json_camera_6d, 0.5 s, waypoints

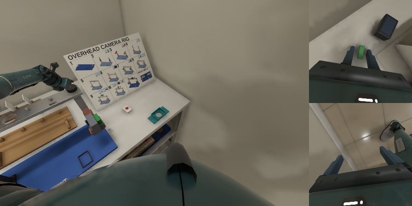R 367 612 658, 1 66 75, -84 41 -35, 110. L -493 -87 760, 6 20 98, 99 8 -8, 36. Base. Head 9 49. Camera 1327, 0 -66 -75
{"right": {"position": [0.367, 0.612, 0.658], "rotation": [0.536, 0.630, -0.562, -0.844, 0.410, -0.346], "gripper": 0.110}, "left": {"position": [-0.493, -0.087, 0.760], "rotation": [0.099, -0.975, 0.198, 0.993, 0.085, -0.081], "gripper": 0.036}, "base": [0.000, 0.000, 0.000], "head": [0.149, 0.848]}

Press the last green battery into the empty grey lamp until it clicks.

{"right": {"position": [0.367, 0.611, 0.658], "rotation": [0.535, 0.631, -0.562, -0.845, 0.409, -0.345], "gripper": 0.110}, "left": {"position": [-0.494, -0.087, 0.761], "rotation": [0.099, -0.975, 0.197, 0.993, 0.085, -0.080], "gripper": 0.001}, "base": [0.000, 0.000, 0.000], "head": [0.151, 0.848]}
